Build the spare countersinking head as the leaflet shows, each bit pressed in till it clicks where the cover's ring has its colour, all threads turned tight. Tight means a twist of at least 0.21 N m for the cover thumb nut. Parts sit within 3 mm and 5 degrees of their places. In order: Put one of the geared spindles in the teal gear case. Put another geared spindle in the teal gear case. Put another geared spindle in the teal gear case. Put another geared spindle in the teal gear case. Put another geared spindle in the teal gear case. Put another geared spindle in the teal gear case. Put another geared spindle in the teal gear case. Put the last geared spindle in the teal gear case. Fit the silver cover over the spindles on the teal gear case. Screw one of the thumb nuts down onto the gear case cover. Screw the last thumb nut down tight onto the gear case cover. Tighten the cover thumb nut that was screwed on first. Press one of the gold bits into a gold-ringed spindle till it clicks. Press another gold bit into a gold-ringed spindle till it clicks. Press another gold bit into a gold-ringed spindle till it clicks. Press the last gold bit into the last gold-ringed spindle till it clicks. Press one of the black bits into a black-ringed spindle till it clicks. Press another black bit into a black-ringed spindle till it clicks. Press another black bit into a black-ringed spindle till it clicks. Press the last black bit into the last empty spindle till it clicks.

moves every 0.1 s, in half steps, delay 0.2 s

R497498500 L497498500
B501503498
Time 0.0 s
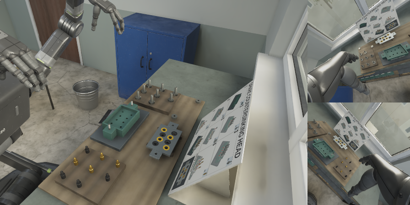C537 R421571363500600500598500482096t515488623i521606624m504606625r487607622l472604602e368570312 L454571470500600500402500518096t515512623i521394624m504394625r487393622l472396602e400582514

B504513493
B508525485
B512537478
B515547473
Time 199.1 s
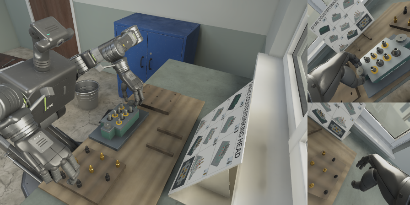C537 R449618329500600500591500458047t515516624i524578626m507577626r490540566l479539560e360609327 L483637433500600500404500529038t515480624i524427625m506427625r490460566l479461560e474593521

hold
L501498504
hold
Lt500498500i500501500m500501500
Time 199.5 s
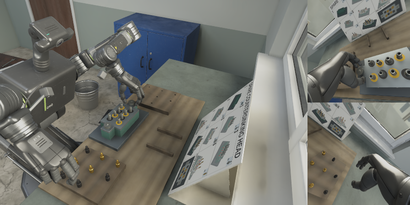C537 R449618329500600500591500458047t515516624i524578626m507577626r490540566l479539560e360609327 L483636433500600500401500512038t515480624i524427625m506427625r490460566l479461560e472589515

L498500501t500495500i500504500m500505500
Li500504500
Lt500496500i500504500m500505500
Lt500496500i500504500m500505500
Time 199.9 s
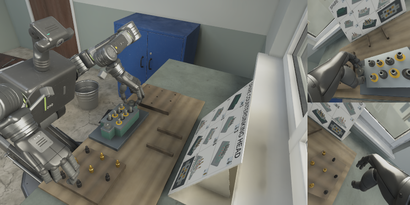C537 R449618329500600500591500458047t515516624i524578626m507577626r490540566l479539560e360609327 L483637433500600500401500512031t515476624i524430625m506430625r490460566l479461560e473589514

Lt500496500i500504500m500505500
L500496503500502500500t500501500i500504500m500505500
L500496503500522500500i500504500m500505500
L500498503500546500500i500504500m500501500e507520537
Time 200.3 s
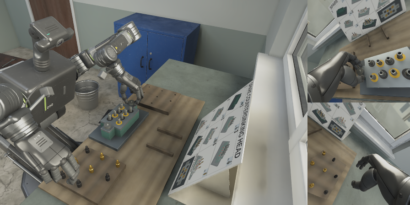C537 R449618329500600500591500458047t515516624i524578626m507577626r490540566l479539560e360609327 L483637433500600500401500512024t515474625i524435625m506436625r490460566l479461560e473589514

L498498504500544500500i500504500m500499500
Lt500496499i500501499m500502499
L497498502498506501500t501483496i499507498m500509497r500499498l500499498
Lt503471490i497514495m499515494r500500497l500500497
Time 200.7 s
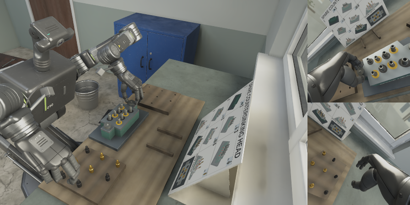C537 R449618329500600500591500458047t515516624i524578626m507577626r490540566l479539560e360609327 L483636433500600500406500535024t515475624i524436626m506437625r490460566l479461560e473592520

Lt504466486i497518493m499518491
L498498501500506500500i497518493r500500497l501500497
L498498501500520500500t503472489i498516494m500515493r500500497
L498498501500528500500t503473490i498515495m500514494l501499498
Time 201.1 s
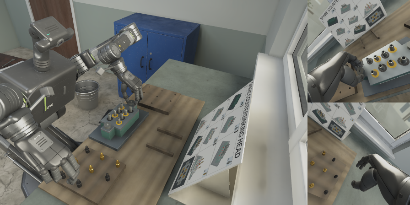C537 R449618329500600500591500458047t515516624i524578626m507577626r490540566l479539560e360609327 L483637433500600500407500537018t515471624i524437625m506439625r490460563l479461557e474592521

Lt503470488i497517494m499515493r500500497l500500498
L497498500500508500500t502467486i497519493m499516492l500500498
Lr500499497l500500498
Ll500499498
